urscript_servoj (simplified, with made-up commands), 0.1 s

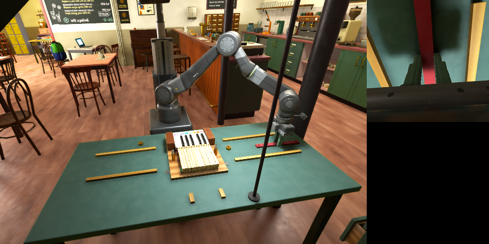R joints -58 58 62 0 61 151, 446 498 763, 0 0 -100, 100 -4 0, 19. Torso joints 355. Base. Camera 1131 -67 1323, -86 13 -49, 16 99 -3
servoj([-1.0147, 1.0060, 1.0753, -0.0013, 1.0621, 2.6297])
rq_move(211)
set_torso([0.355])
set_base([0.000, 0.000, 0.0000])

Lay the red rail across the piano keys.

servoj([-1.0143, 0.9871, 1.0659, -0.0010, 1.0905, 2.6292])
rq_move(255)
